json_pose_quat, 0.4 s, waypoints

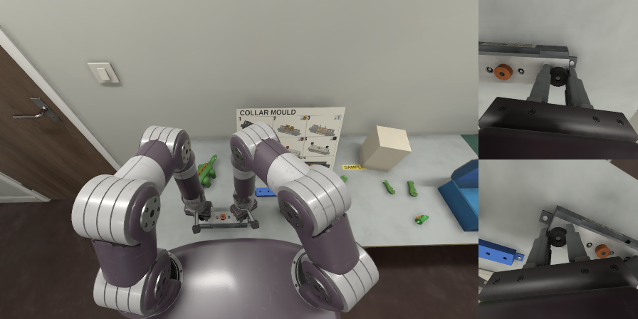R 313 -29 62, -2 -1 -100, -55 83 0, 28. L 315 144 63, 1 1 -100, 13 99 1, 28. Base. Camera 15 -1 912, 57 -2 -82, -3 -100 0
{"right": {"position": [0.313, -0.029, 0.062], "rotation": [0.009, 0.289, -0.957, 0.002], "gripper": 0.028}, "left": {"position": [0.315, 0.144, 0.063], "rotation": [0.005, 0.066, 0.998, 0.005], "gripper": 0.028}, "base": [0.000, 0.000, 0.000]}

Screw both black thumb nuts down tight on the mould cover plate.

{"right": {"position": [0.314, -0.028, 0.062], "rotation": [0.005, -0.151, -0.988, 0.005], "gripper": 0.020}, "left": {"position": [0.316, 0.144, 0.063], "rotation": [0.001, 0.488, 0.873, 0.002], "gripper": 0.019}}
